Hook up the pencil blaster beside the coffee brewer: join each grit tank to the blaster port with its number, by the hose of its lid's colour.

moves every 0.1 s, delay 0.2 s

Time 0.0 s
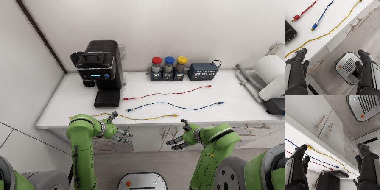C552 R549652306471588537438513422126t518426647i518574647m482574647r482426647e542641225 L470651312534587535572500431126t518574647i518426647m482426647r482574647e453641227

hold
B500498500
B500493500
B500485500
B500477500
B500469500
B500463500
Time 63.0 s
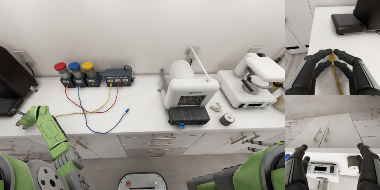C552 R654650290515588544401513508126t518426647i518574647m482574647r482426647e580634250 L322663329418556512515500599000t518508647i518493647m482488647r482513647e426635267

Lt500487493i500520488m500520490r500479490
Lt500495496i500510494m500510495r500490495
Lt500489494i500517491m500517492r500482492
Lt500477487i500533479m500532480r500467480
Lt500468478i500543464m500543466r500456466
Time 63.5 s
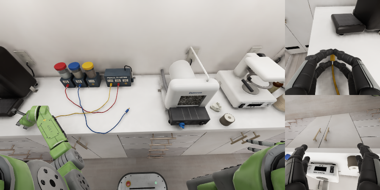C552 R654650290515588544401513508126t518426647i518574647m482574647r482426647e580634250 L322663329418556512515500599000t518507646i518495646m482491646r482510646e426635267

Lt500469479
Li500542465m500543467
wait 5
L500488499500503500500
L501476500500506500500
L508470504500510500500
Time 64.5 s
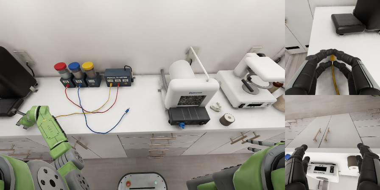C552 R654650290515588544401513508126t518426647i518574647m482574647r482426647e580634250 L322663329418556512515500599000t518505645i518496646m482492646r482509646e426635267

L518471510500514500500
L529480518500516500500
L537492523500517500500
L541499526500518500500e515508490
L542500527500518499500e514507491
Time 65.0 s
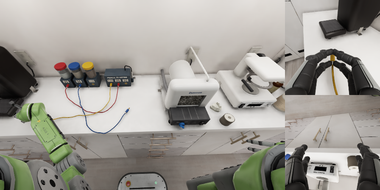C552 R654650291515588544401513508126t518426647i518574647m482574647r482426647e580634250 L332650336423556531538501593000t518505645i518496646m482492646r482509646e430635263

L541500527501518499500e512505492
L541499526501518500500e511503493
L542500526500518500500e510502494
L542500526500518499500e507501496
L541500526500518499500e506501498
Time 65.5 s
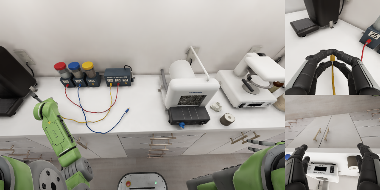C552 R654650290515588544401513508126t518426647i518574647m482574647r482426647e580634250 L352649350436556553564501577000t518505645i518496646m482492646r482509646e438638259

L541500526500518500500e505501500
L541500527501518500500e503501502
L541500527501518499500e502500504
L541499527500518499500e501499506
L541499526500518499500e500498508
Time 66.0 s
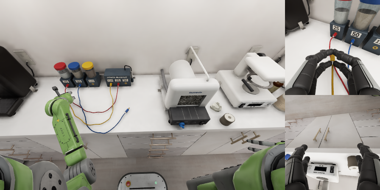C552 R654650290515588544401513508126t518426647i518574647m482574647r482426647e580634250 L378649367459556572587501549000t518505645i518496646m482492646r482509646e441638259

L541500526500518499500e500498509
L539501526500518500500e499497512
L532504524500516500500e497497513
Re500499500 L524506521500514499500e496499514
L512508515500511499500
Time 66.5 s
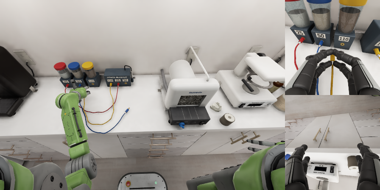C552 R654650290515588544401513508126t518426647i518574647m482574647r482426647e580634250 L401650383485556581598501518000t518505645i518496646m482492646r482509646e441637264

L502510509501507500500
L499508505
L499504503
L499502501
hold
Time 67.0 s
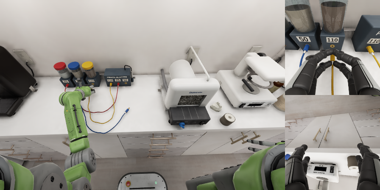C552 R654650290515588544401512508126t518426647i518574647m482574647r482426647e580634250 L407654389496556583600501504000t518505645i518496646m482492646r482509646e439636268

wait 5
L499500499
hold
hold
hold
Re498496500 L499499504e498491504
L498499508e497490507
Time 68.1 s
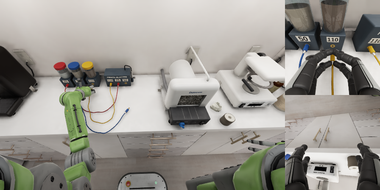C552 R654650290515588544401513508126t518426647i518574647m482574647r482426647e580634250 L406655390496556583600501504000t518505645i518496646m482492646r482509646e439636269

L498499509e497493509
L499501509e497497509
L499499510e497497509
L499500508e497497508
L499498505e498498505
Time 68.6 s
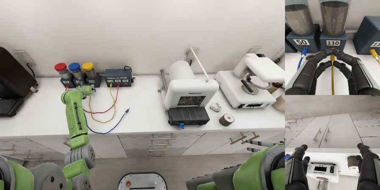C552 R654651290515588544401513508126t518426647i518574647m482574647r482426647e580635250 L406656394496556583600501504000t518505645i518496646m482492646r482509646e438635272

Le499499503
hold
hold
L499499505
L499499507
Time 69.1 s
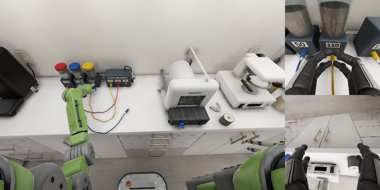C552 R654651291515588544401512508126t518426647i518574647m482574647r482426647e580635251 L406656397496556582600501504000t518505645i518496646m482492646r482509646e437634275

L499498508
L499498510
L498499512501500500500
L498499514
L499500512
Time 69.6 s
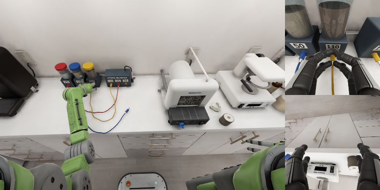C552 R654651291515588544401512508126t518426647i518574647m482574647r482426647e580635251 L406656399496557582600501504000t518505645i518496646m482492646r482509646e437633278

hold
hold
L499499505t500474483i500538470m500538472r500461472
L499499500t500493494i500516489m500517489r500481489
L499499499t500516500i500486499m500489499r500510499
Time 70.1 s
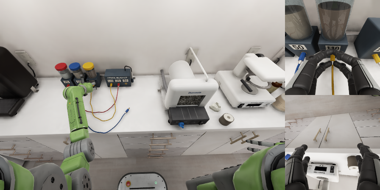C552 R654651291515588545401512508126t518426647i518574647m482574647r482426647e580635252 L406656400496558582600501504000t518505645i518496646m482492646r482509646e436632279

Lt500524502i500474501m500478501r500521501
L500494497m500476502r500524502
L500490494t500513501m500484501r500516501
L499485491t500505500m500495500r500505500
L500481487t500501500
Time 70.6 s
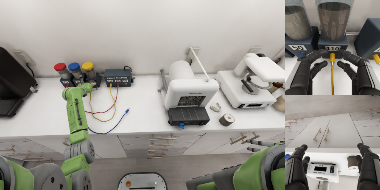C552 R654651290515589544401513508126t518426647i518574647m482574647r482426647e580634249 L406655398496556583600501504033t518526647i518477646m482475646r482525647e437633276

L500479482
L500480478
L500484478
L500489482
L500495490
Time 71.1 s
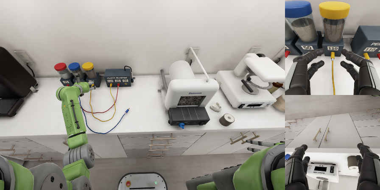C552 R654651290515588544401513508126t518426647i518574647m482574647r482426647e580634250 L406646390496556583600501504043t518530647i518471647m482470646r482530646e438633271

hold
hold
hold
B499500500
B492504500
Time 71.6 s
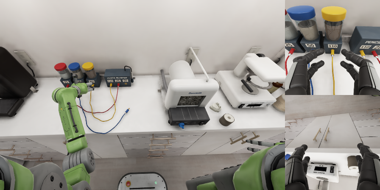C552 R654651291515588544401513508126t518426647i518574647m482574647r482426647e580634250 L406643386496556583600501504043t518530647i518471647m482470646r482530646e439634268

B478511500
B465518500
B458522500
B457522500
B464518500
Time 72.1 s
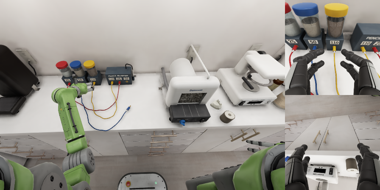C552 R653652289514589543401512508126t518426647i518574647m482574647r482426647e577634244 L405644384496557582600501504043t518530647i518471647m482470646r482530646e436633262

B477512500
L504503508499500500500
hold
hold
hold
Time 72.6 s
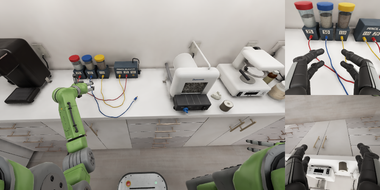C551 R655650292515588545401513508126t518426647i518574647m482574647r482426647e581635254 L407643388497555583600500504043t518530647i518470647m482470646r482530646e440634272

hold
hold
hold
hold
hold
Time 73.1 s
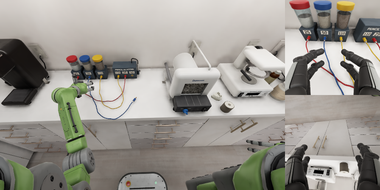C552 R654651290515588544401513508126t518426647i518574647m482574647r482426647e580634250 L406643386496556583600500504043t518530647i518470647m482470646r482530646e439634268

hold
L511500502500502500500
L523500504500504500500
L534500505500507500500
L542501506499508500500
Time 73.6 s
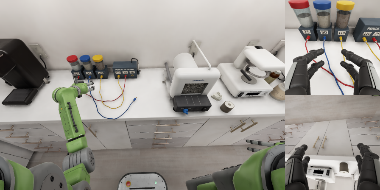C552 R654651290515589544401512508126t518426647i518574647m482574647r482426647e580634249 L408643386497556583600500503043t518530647i518470647m482470646r482530646e439634268

L548502506499509500500
L550502503499510500500
L550501498499510500500
L550501493499510500500
L549501488499511500500
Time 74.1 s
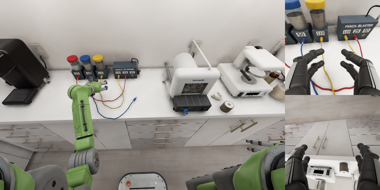C552 R654651290515588544401513508126t518426647i518574647m482574647r482426647e580634250 L432644390509558581599501488043t518530647i518470647m482470646r482530646e444634268

L548501484499511500500
L546501480499510499500
L545502476499510499500
L542502472499510500500
L539502470499510500500
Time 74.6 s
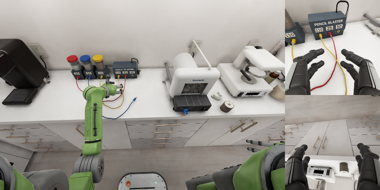C552 R654651290515588544401513508126t518426647i518574647m482574647r482426647e580634250 L457645385522559577596501472043t518530647i518470647m482470646r482530646e450635263

L535505472499510499500
L530509477499510499500
L518512488499509500500
L506512499500506500500
L500510503500503500500
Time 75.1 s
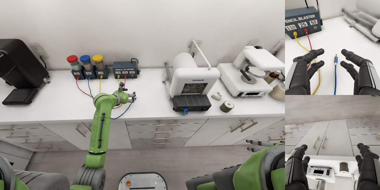C552 R654651291515588544401512508126t518426647i518574647m482574647r482426647e579634250 L481648369537561570588500453043t518530647i518470647m482470646r482530646e452637253

L500506502
L500503500
hold
hold
hold
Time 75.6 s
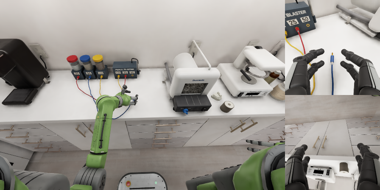C552 R654651290515589544401512508126t518426647i518574647m482574647r482426647e580634250 L483653369541561568586501448043t518530647i518470647m482470646r482530646e452637253

hold
hold
hold
L498500499
hold
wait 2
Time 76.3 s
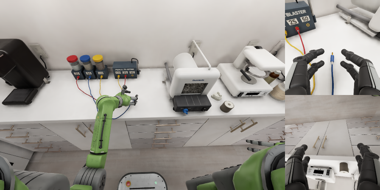C552 R654651290515588544401512508126t518426647i518574647m482574647r482426647e579634250 L483653369541561568586501448043t518530647i518470647m482470646r482530646e452637253

L500507502500501499500t500494500i500505500m500504500r500495500
L502514505
L502518505t500494500i500505500m500504500r500495500
L501519503t500494500i500505500m500504500r500495500
L500516501t500494500i500505500m500504500r500495500
L499510500t500494500i500505500m500504500r500495500
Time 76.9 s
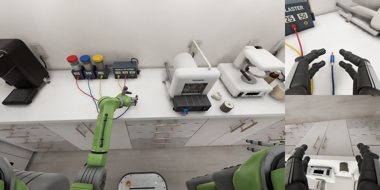C552 R654651290515588544401512508126t518426647i518574647m482574647r482426647e580634250 L484658371542561567585500447033t518524647i518475647m482473646r482526646e452638254

L499505499t500494500i500505500m500504500r500495500
Lt500494500i500505500m500504500r500495500
Lt500494500i500505500m500504500r500495500
Lt500494500i500505500m500504500r500495500
Lt500494500i500505500m500504500r500495500
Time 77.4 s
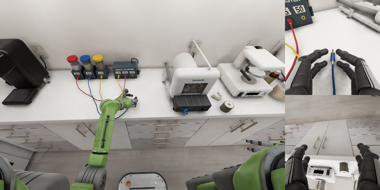C552 R654651290515588544401512508126t518426647i518574647m482574647r482426647e579634250 L484664372542561567585500447016t518515647i518482647m482479646r482519646e452639254

Lt500494500i500505500m500504500r500495500
Lt500495500i500505500m500504501r500495500
Li500505500m500504501r500495500
Li500505500m500505500r500495500
Li500506500m500506500r500495500
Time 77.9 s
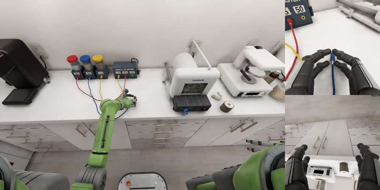C552 R654651291515588544401512508126t518426647i518574647m482574647r482426647e579634250 L484664372542561567585500447000t518505647i518489647m482484646r482512647e452639254

Lm500506500r500495500
Lt500497499i500504498m500503499r500497499
Lt500487494i500517491m500516492r500484492
Lt500475486i500532480m500532481r500468480
L499500499t500466476i500544465m500544467r500457465
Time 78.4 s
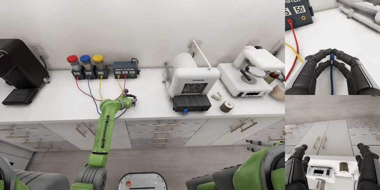C552 R654651291515588544401512508126t518426647i518574647m482574647r482426647e580634250 L484664372542561568585500447000t518506648i518493648m482488648r482508648e452639254

Lt500467475i500545463m500544465r500456464
Lt500468476m500544466
hold
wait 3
L499487499500497500500
L499475502500494500500e502498502
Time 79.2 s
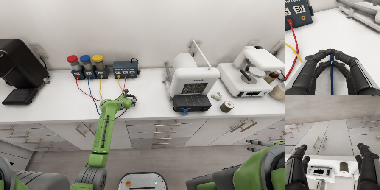C552 R654651291515588544401512508126t518426647i518574647m482574647r482426647e579634250 L484664372542561567585500447000t518502646i518493647m482490647r482507647e452639254

L499468513500489500500e504496513
L498470527500485500500e506492524
L497481540500484500500e509489534
L496494549500484500500e511489540
L496499553500484500500e512487544
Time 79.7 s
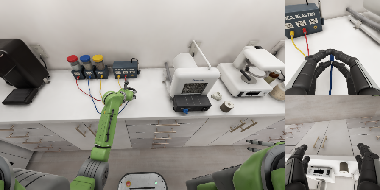C552 R654651291515588544401512508126t518426647i518574647m482574647r482426647e580635250 L483651381529561574593500464000t518502646i518493647m482490647r482507647e454637260

L496499553500483500500e513484545
L497501549501484500500
L497503543501485500500
L497507529501488500500
L498510515501492500500
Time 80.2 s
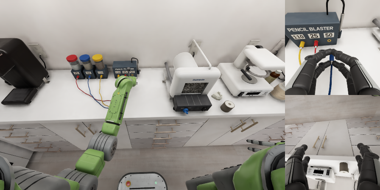C552 R654650290515588544401513508126t518426647i518574647m482574647r482426647e580634250 L481650406508561579600499491000t518502646i518493647m482490647r482507647e460628283

L498510507500496500500
L499506503
L499503501
L499502500
hold
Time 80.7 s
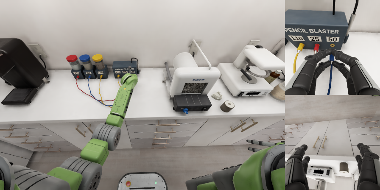C552 R654650290515588544401512508126t518426647i518574647m482574647r482426647e580634250 L480655416498561579600499504000t518502646i518493647m482490647r482507647e463624291

hold
hold
L499500503500499500500
L500500508
L500499510
L499499509500499500500
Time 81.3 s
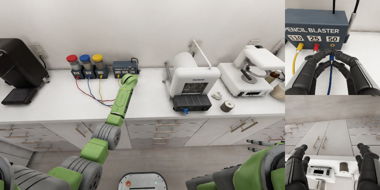C552 R654650290515588544401512508126t518426647i518574647m482574647r482426647e580634250 L480655417497561579600499504000t518502646i518493647m482490647r482507647e464623292

L499499509
L499499508
L499498505
hold
hold
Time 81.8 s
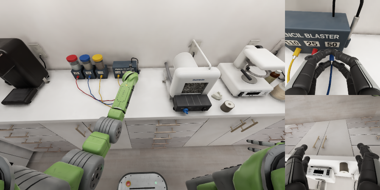C552 R654650290515588544401512508126t518426647i518574647m482574647r482426647e580634250 L481656422496561579600500505000t518502646i518493647m482490647r482507647e465619298

hold
L498499503
L498499506
L498498508
L498498510
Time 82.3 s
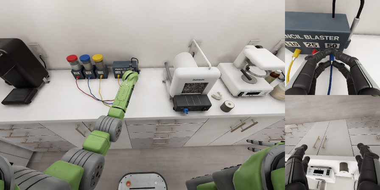C552 R654650290515588544401512508126t518426647i518574647m482574647r482426647e580634250 L481656423496562579600500505000t518502646i518493647m482490647r482507647e465618299

L498499513
L498499514
Lr500457465
L498500511
hold
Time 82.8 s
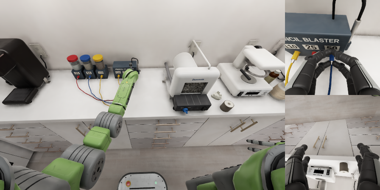C552 R654650291515588545401512508126t518426647i518574647m482574647r482426647e580634252 L481655427496562578600500505000t518502646i518493647m482489646r482507646e465616304

hold
L498500505t500473480i500540469m500540471r500461470
L499499499t500493493i500519487m500520488r500483488
L499500499t500519500i500489499m500492499r500512499
L499499499t500522500i500476500m500481500r500523500
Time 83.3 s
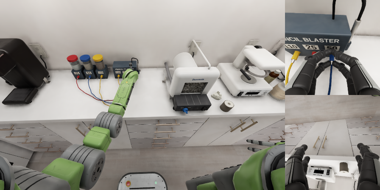C552 R654650291515588545401512508126t518426647i518574647m482574647r482426647e580634251 L481655426496562578600500505000t518502646i518493647m482489646r482507646e465616303

L500493496t500523502m500478502r500526502
L500486492t500519501m500484501r500517501
L499481487t500509500m500494500r500506500
L499476481t500502500
L500474470t500498500m500501500r500499500
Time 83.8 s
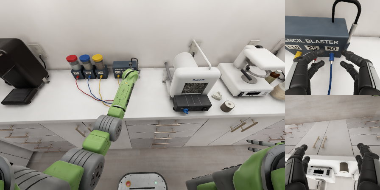C552 R654650290515588544401512508126t518426647i518574647m482574647r482426647e580634249 L481653423496561579600500505041t518529646i518472646m482470646r482530646e465618299

L501475462
L501477459
L500480461500500500500
L500485468
L500490477
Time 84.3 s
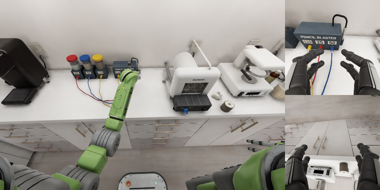C552 R654650290515588544401512508126t518426647i518574647m482574647r482426647e580634250 L481639405496561579600499505044t518530646i518470646m482470646r482530646e464623286

L500495488
L499498496
hold
hold
hold
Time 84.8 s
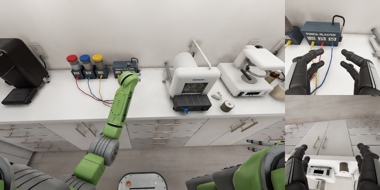C552 R654650290515588544401512508126t518426647i518574647m482574647r482426647e580634250 L482635397496561579600499505044t518530646i518470646m482470646r482530646e463626279

hold
hold
hold
hold
hold
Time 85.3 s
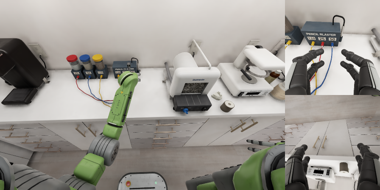C552 R654650290515588544401512508126t518426647i518574647m482574647r482426647e580634250 L482635397496561579600500505044t518530646i518470646m482470646r482530646e463626279

hold
hold
hold
hold
hold
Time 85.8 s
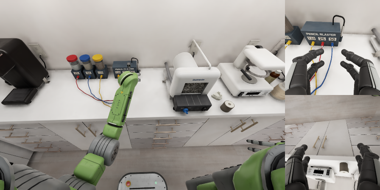C552 R654650290515588544401512508126t518426647i518574647m482574647r482426647e580634250 L482635397496561579600500505044t518530646i518470646m482470646r482530646e463626279

done
